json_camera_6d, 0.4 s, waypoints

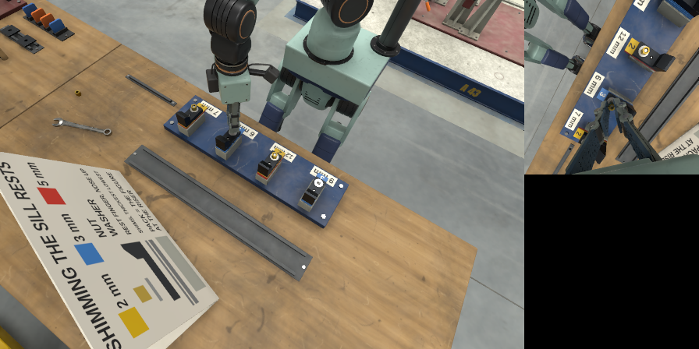R -73 -131 713, -7 46 88, 23 87 -44, 12. Base. Camera 689, 8 -46 -88
{"arm": {"position": [-0.073, -0.131, 0.713], "rotation": [0.971, -0.167, 0.170, 0.226, 0.870, -0.439], "gripper": 0.012}, "base": [0.000, 0.000, 0.000]}

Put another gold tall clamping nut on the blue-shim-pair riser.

{"arm": {"position": [-0.074, -0.128, 0.720], "rotation": [0.971, -0.167, 0.170, 0.226, 0.870, -0.439], "gripper": 0.008}, "base": [0.000, 0.000, 0.000]}
